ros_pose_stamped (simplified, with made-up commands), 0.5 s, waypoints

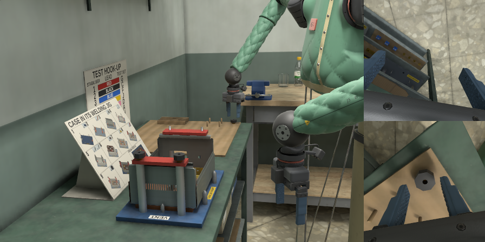R 234 -747 58, 0 0 -100, -69 73 0, 47. L 454 454 103, 0 0 -100, 0 100 0, 110. Base. Camera 871 1358 583, -16 -96 -24, -98 18 -4
right_pose: {position: {x: 0.2342, y: -0.7467, z: 0.0580}, orientation: {x: -0.369, y: 0.930, z: -0.001, w: 0.001}}
right_gripper: {position: 0.0466}
left_pose: {position: {x: 0.4537, y: 0.4542, z: 0.1031}, orientation: {x: 0.000, y: -1.000, z: -0.001, w: 0.001}}
left_gripper: {position: 0.1100}
base: {forward: 0.0000, left: 0.0000, turn_left: 0.000}

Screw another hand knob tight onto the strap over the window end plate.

right_pose: {position: {x: 0.2336, y: -0.7453, z: 0.0270}, orientation: {x: -0.365, y: 0.931, z: -0.001, w: 0.000}}
left_pose: {position: {x: 0.4534, y: 0.4541, z: 0.1034}, orientation: {x: 0.000, y: -1.000, z: -0.001, w: 0.001}}
